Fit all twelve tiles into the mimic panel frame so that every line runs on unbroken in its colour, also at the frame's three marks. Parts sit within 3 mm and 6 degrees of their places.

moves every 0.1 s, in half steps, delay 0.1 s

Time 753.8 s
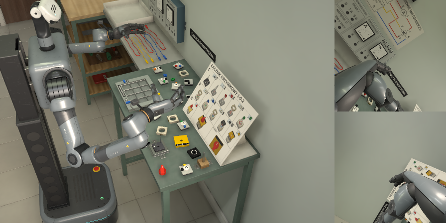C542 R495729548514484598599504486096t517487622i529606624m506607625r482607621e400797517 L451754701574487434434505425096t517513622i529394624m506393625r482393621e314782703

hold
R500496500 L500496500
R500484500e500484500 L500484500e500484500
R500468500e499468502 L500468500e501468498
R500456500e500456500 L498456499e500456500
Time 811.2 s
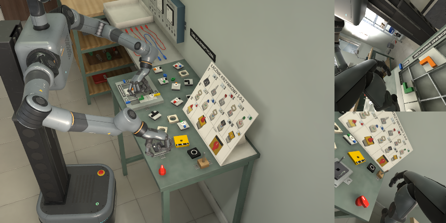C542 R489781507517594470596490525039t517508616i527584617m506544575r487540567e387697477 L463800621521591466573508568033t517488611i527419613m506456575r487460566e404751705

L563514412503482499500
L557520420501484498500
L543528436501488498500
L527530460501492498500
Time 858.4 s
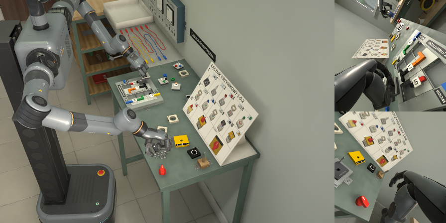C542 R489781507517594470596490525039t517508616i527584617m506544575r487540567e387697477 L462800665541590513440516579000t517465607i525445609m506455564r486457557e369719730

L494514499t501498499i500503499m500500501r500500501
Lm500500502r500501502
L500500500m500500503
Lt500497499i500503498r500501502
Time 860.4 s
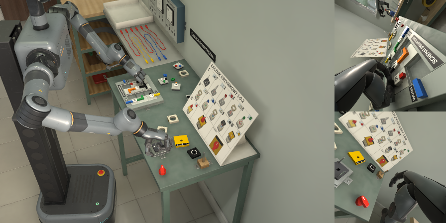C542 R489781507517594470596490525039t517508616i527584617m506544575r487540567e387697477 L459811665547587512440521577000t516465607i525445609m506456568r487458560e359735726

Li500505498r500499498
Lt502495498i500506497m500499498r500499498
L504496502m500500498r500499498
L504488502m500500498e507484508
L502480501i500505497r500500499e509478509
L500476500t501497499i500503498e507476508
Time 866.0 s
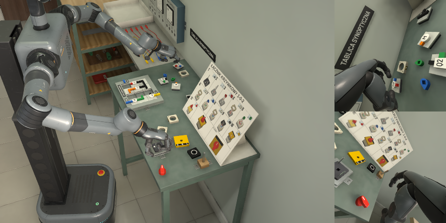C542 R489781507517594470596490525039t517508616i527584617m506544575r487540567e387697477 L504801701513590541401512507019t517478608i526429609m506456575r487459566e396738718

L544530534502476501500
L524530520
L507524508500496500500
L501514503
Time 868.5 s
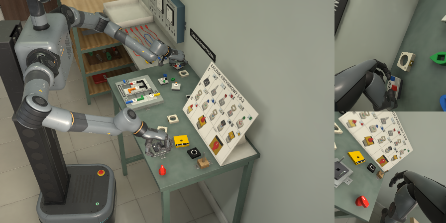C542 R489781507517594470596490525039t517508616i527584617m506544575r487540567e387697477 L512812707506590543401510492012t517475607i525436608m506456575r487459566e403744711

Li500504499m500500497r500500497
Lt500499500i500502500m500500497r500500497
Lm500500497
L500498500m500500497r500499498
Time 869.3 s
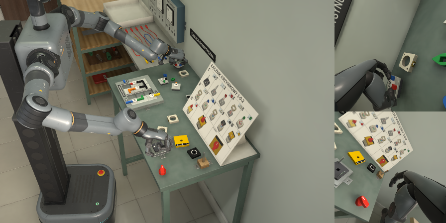C542 R489781507517594470596490525039t517508616i527584617m506544575r487540567e387697477 L512809707506590543401510493010t517473607i526436609m506456568r487458560e402743712

L479462488500524500500
L473472483500532500500
L469480481500536500500t500499500i500503499
L469484481500538500500t500498499i500504498m500500499r500500499
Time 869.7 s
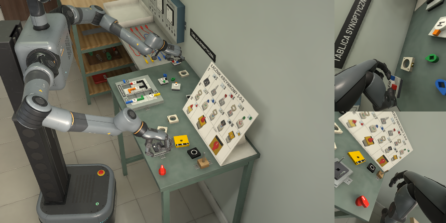C542 R489781507517594470596490525039t517508616i527584617m506544575r487540567e387697477 L507802704515590542401511513010t517473607i526436609m506456568r487458560e397737719

L469488481500538500500i500505498m500500498r500500498
L468490483499538502500i500504498
L468490483497536501500i500503499
L470492484497536501500
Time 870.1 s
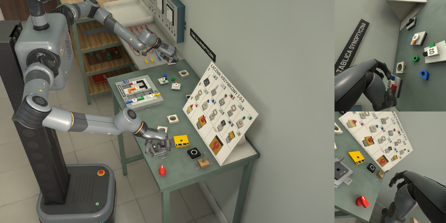C542 R489781507517594470596490525039t517508616i527584617m506544575r487540567e387697477 L501799700526590536409510540010t517472607i525436609m506456566r487458559e389729724

L471494482500536500500t501499500
L471492482500538500500t501498500i500504499
L470494484499538502500t501499500i500503499r500500501
L471494482499536502500t500498499m500500501
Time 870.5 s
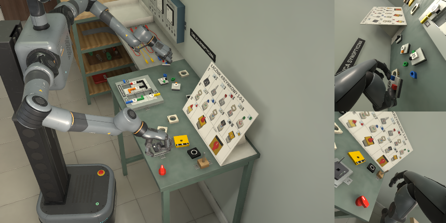C542 R489781507517594470596490525039t517508616i527584617m506544575r487540567e387697477 L494798695536590526426510567010t517473608i525436609m506456566r487458558e385718728

L472496480500538500500i500504498
L471496482500538500500t500497499m500500499r500499499
L472494485497536501500t501496499i500505498m500499498r500499498
L472494485497536501500t501495498i500505498e529440489
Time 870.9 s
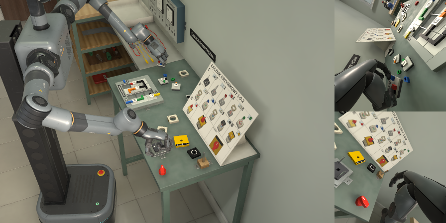C542 R489781507517594470596490525039t517508616i527584617m506544575r487540567e387697477 L489797691541590516445510583010t517473608i525437609m506456566r487458559e386709729

Re500496500 L472496485500536500500i500506498m500499498
L468502483501536503500t501494498i499507498r500500499
L471498482499538502500
L470500484499538502500
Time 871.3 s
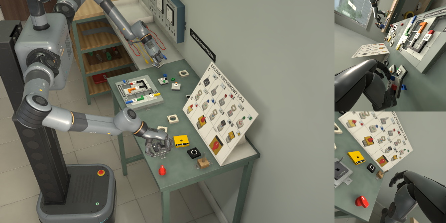C542 R489781507517594470596490525039t517508616i527584617m506544575r487540567e387696477 L483796687544590504470510595010t517472607i525437609m506455564r486457557e390699727

L472500485501538503500
L473500483501538503500
L473498481500538500500
L473498481500536500500
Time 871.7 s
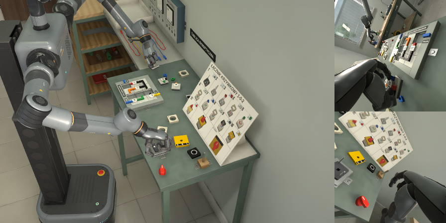C542 R489781507517594470596490525039t517508616i527584617m506544575r487540567e387696477 L476795683543590492498510599010t517472607i525437609m506455563r486457557e393697726

L473500483499536502500t501495498i499505497
L474500484499538502500t501496499
L474500484500538500500t501498499i500503498m500501501
L473500481500538500500m500501502r500501502
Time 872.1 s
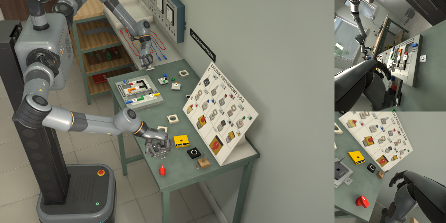C542 R489781507517594470596490525039t517508616i527584617m506544575r487540567e387696477 L470795679539590480526510596010t517472608i525437609m506455563r486457557e396697725

L473500481500538500500m500501503
L473500481499536502500r500501503
L475500482499536502500
L475502482500538500500e526498488
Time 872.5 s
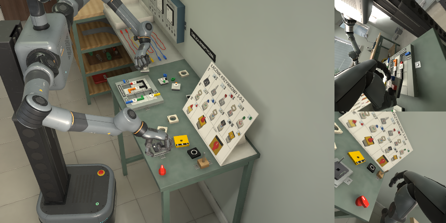C542 R489781507517594470596490525039t517508616i527584617m506544575r487540567e387696477 L464795674532590470551510585009t517472607i525437609m506456566r487458559e400698723

L473502481502538501500e529496485
L473500481502536501500
L475500482500536500500m500500501
L473502481500538500500
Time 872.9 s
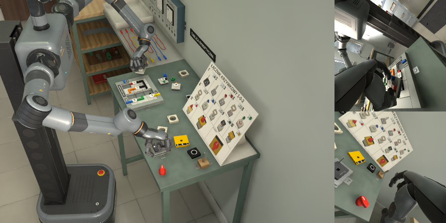C542 R489781507517594470596490525039t517508616i527584617m506544575r487540567e387696477 L458796670522590463573510567009t517472607i525437609m506456566r487459560e405697721

L475504482500538500500
L476504480499536502500
L476504480499536502500
L473504481502538501500
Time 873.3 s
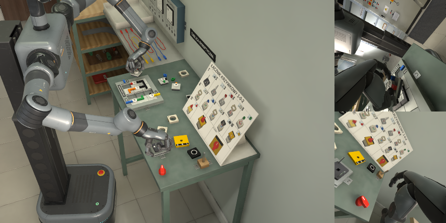C542 R489781507517594470596490525039t517508616i527584617m506544575r487540567e387696477 L452797665511590458589510544009t517472607i525437609m506456567r487459560e410698718

L473504481502538501500
L474504479500538500500
L474506479500536500500e528496478
L474508479500536500500
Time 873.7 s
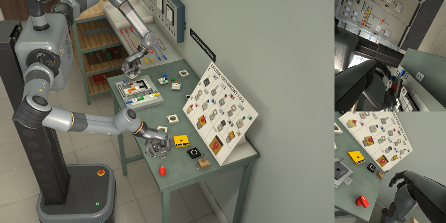C542 R489781507517594470596490525039t517508616i527584617m506544575r487540567e387696477 L446798661499590457598510517009t517472607i525437609m506456567r487459560e415698714

L474510479500538500500
L476512480500536500500
L479514484500532500500
L482514487500526500500
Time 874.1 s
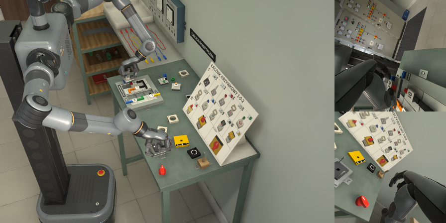C542 R489781507517594470596490525039t517508616i527584617m506544575r487540567e387696477 L441800657487590459599510490009t517472607i525437609m506456567r487459560e421699709

L487514490502516501500
L492512494502508501500
L496508498500504500500
hold
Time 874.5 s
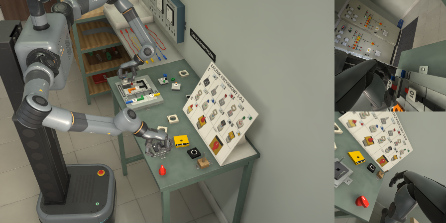C542 R489781507517594470596490525039t517508616i527584617m506544575r487540567e387696477 L438803655482590461597510479009t517472607i525437609m506456567r487459560e425700706

hold
hold
L500506500500498500500
L500512500499498502500
L500516500
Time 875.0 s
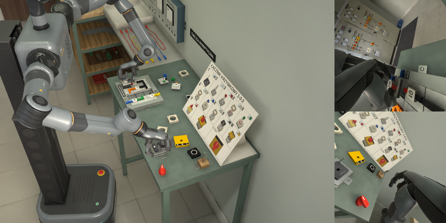C542 R489781507517594470596490525039t517508616i527584617m506544575r487540567e387696477 L438804655482590461597510479009t517472607i525437609m506456567r487459560e425701706

L499518502
L499518502
L500516500
L500514500
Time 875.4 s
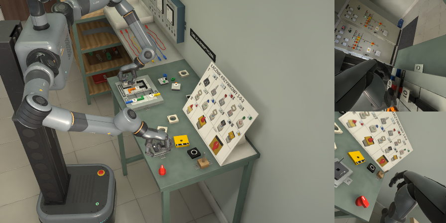C542 R489781507517594470596490525039t517508616i527584617m506544575r487540567e387696477 L438808655482590460597511480009t517472607i525437609m506456567r487459560e426704705

L500512500
L500512500
L500512500
L500508500
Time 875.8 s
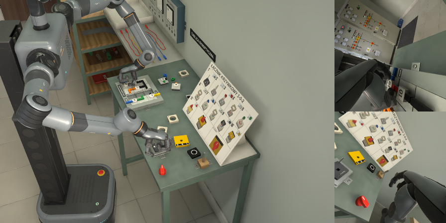C542 R489781507517594470596490525039t517508616i527584617m506544575r487540567e387696477 L438811655482590460597511480009t517472607i525437609m506456567r487459560e426706704

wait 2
Lt501499500i500502499
Lt500500501i500500501
L500500500t500501500i500499500
Lt500502500i500498500
Lt500503500i500498499
Lt500504501i500497500
Lt500504500i500497500
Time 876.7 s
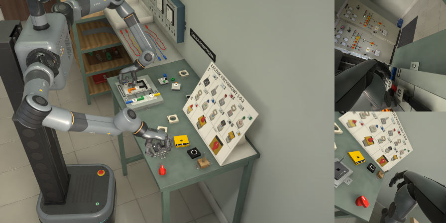C542 R489781507517594470596490525039t517508616i527584617m506544575r487540567e387696477 L438811655482590460597511480014t517475607i526434609m506456567r487459560e427706704

hold
L500500500i500499500
L500498500
L500492500t501501500
L500482500t500499500m500500502r500500502
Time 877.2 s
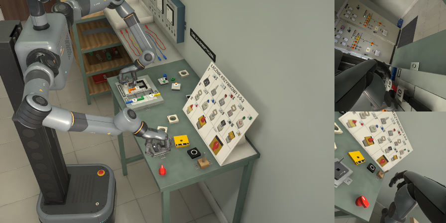C542 R489781507517594470596490525039t517508616i527584617m506544575r487540567e387696477 L438811655482590460597511480017t517478607i526432609m506456567r487459560e427706704

Re498500499 L498472499500496500500t500499500i500499500m500500504r500501504e495476506
L495462497500488500500m500500505r500501505e483472518
L496460498500480500500t500505500i500493500m500500505r500501504e470480530
L504468502503472499500r500500503
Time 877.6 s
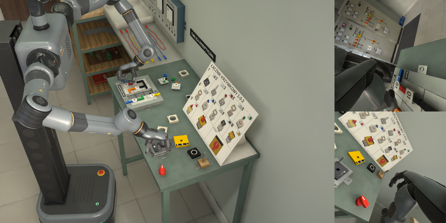C542 R489782507517594470596490525039t517508616i527584617m506544575r487540567e387696477 L437804655484590460598510486017t517477607i526431609m506456572r487460564e425702706

L520480505503468499500m500500502r500500502
L538490509500466500500m500500501
L556494513500466500500m500500501
L573498518501468498500
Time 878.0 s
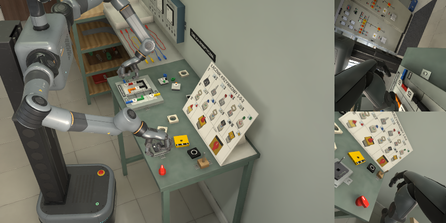C542 R489781507517594470596490525039t517508616i527584617m506544575r487540567e387697477 L446800656496591458599510513025t517482607i527425609m506456574r487460566e419701711

L585502522501470498500
L588504523501472498500
L591504522501474498500e523524478
L592508525501476498500e530526470
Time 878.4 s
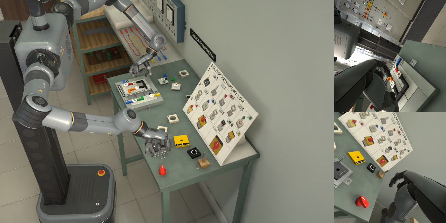C542 R489781507517594470596490525039t517508616i527584617m506544575r487540567e387697477 L462801661505591459594509532025t517482607i527425609m506456575r487460567e421704710

L595510524501478498500
L593514523503480499500
L582518523503484499500
L569520519501486498500
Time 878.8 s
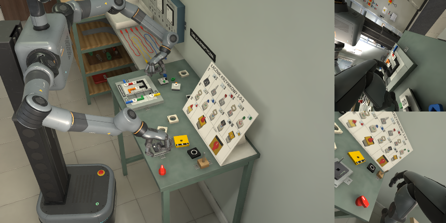C542 R489781507517594470596490525039t517508616i527584617m506544575r487540567e387697477 L483803666511591461588509546025t517482607i527425609m506456575r487460567e428712702

L545522512
L520522505501496498500
L506516501
L502508501
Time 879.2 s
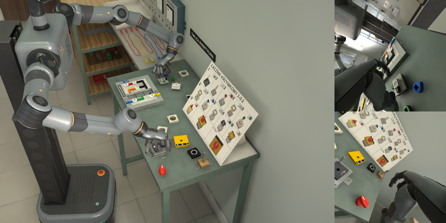C542 R489781507517594470596490525039t517508616i527584617m506544575r487540567e387697477 L491808669514591461585509551025t517482607i527425609m506456575r487460567e432724693

L500502500
hold
hold
L500504500
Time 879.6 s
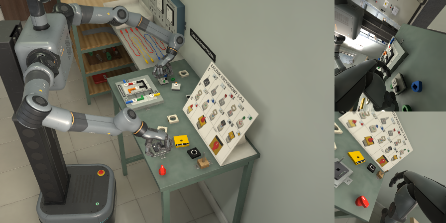C542 R489781507517594470596490525039t517508616i527584617m506544575r487540567e387697477 L491808668514591462586508551025t517482607i527425609m506456575r487460567e432725692

L500508500500502500500
L498516499
L500520500
L500516500
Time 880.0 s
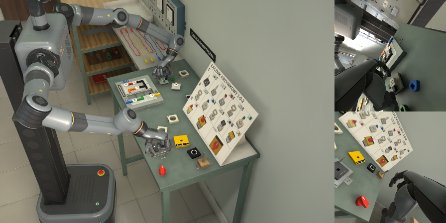C542 R489781507517594470596490525039t517508616i527584617m506544575r487540567e387697477 L491811668514591461586509550025t517482607i527425609m506456575r487460567e432729689

L500510500
hold
hold
Lt501497500i500502500
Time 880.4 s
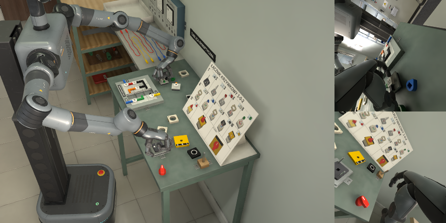C542 R489781507517594470596490525039t517508616i527584617m506544575r487540567e387697477 L491812668514591461586509550025t517482607i527425609m506456575r487460567e432730688

Lt500495500i499505500
hold
Lt500497500i500505500
Lt500503500i499505500
hold
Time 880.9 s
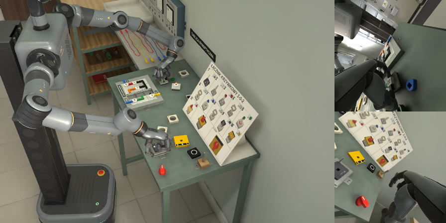C542 R489781507517594470596490525039t517508616i527584617m506544575r487540567e387697477 L491812668514591461586509550018t517478608i526430609m506456575r487460567e432730688

Lt500501500i500501500
Lt501495499i500501499m500500498r500500498
Lt501493499i500503498m500500497r500500497
hold
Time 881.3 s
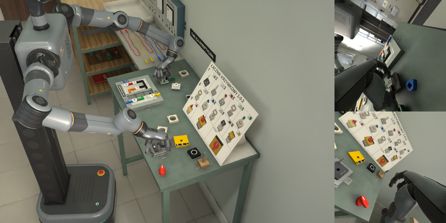C542 R489781507517594470596490525039t517508616i527584617m506544575r487540567e387697477 L491812668514591461586508550019t517480608i526432609m506456575r487460566e432730688

Lt500495499i499506498m500500497r500500497
Lt500497499i500504499m500500497r500500497
Lt500499500i500503500m500500497
Lm500500497r500500497
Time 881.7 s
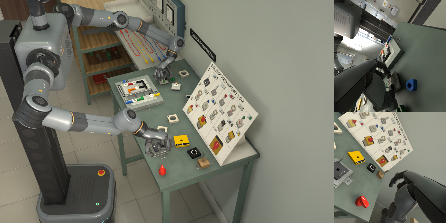C542 R489781507517594470596490525039t517508616i527584617m506544575r487540567e387697477 L491812668514591461586508550016t517477607i526432608m506456571r487460562e432730688

Lm500500497r500499498
Lm500500498
L500494500
L498484499
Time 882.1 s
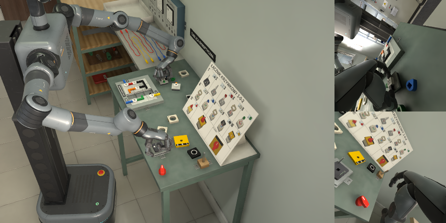C542 R489781507517594470596490525039t517508616i527584617m506544575r487540567e387697477 L491812668514591461586508550017t517477608i526432609m506456567r487459560e432730688

L489468495
L476458489
L451458477t501498499
L427466462500498500500t501499499e468420564
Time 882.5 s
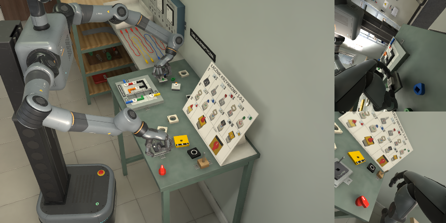C542 R489782507517594470596490525039t517508616i527584617m506544575r487540567e387697477 L489807667514591462586508551017t517477608i526432609m506456567r487459559e431721696

L416474452
L415480450t500498499i500504498
L416486448t500497499i500505498m500500499r500499499
L420488445i500506498m500499498r500499498
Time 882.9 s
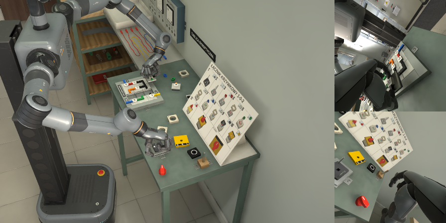C542 R489781507517594470596490525039t517508616i527584617m506544575r487540567e387696477 L472801658515591462585507552017t517477608i526432609m506456567r487459559e423706708

L428492436499498502500t501496499
L444496430i500506498m500499498r500499498
L481508441498498499500t501497499i500504498
L516518457t501498499i500504499m500500499
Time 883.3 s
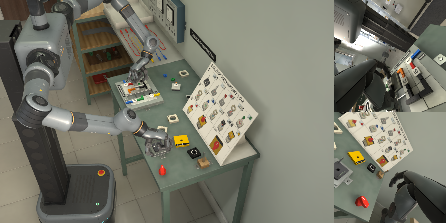C542 R489781507517594470596490525039t517508616i527584617m506544575r487540567e387696477 L457799644515592463585507552017t517477608i526432609m506455565r486458557e418702712

L523522475t500499499i500503499e526514477
L516518490m500501501r500501502
L507510499m500501502
L499502502500498500500m500501503r500501503
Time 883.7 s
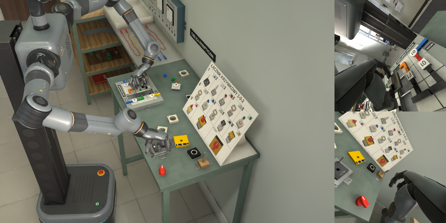C542 R489782507517594470596490525039t517508616i527584617m506544575r487540567e387697477 L461803638515591462585508553017t517477608i526432609m506455564r486457557e423705708

L499498502
hold
hold
L502506501498502499500
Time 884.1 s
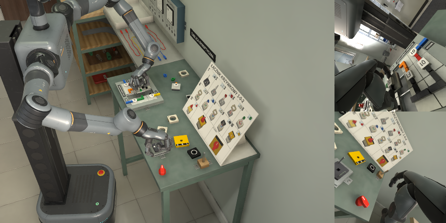C542 R489781507517594470596490525039t517508616i527584617m506544575r487540567e387696477 L461803638516591462584508554016t517477608i526432609m506456567r487458560e423705708

L500512500
L500516500
L500518500
L500518500
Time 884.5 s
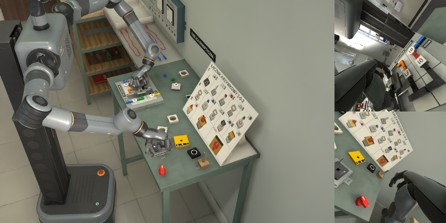C542 R489781507517594470596490525039t517508616i527584617m506544575r487540567e387696477 L461805638516591461585508553016t517477608i526432609m506456567r487458560e423707707

L500516500
L500514500
L497514501
L497512501
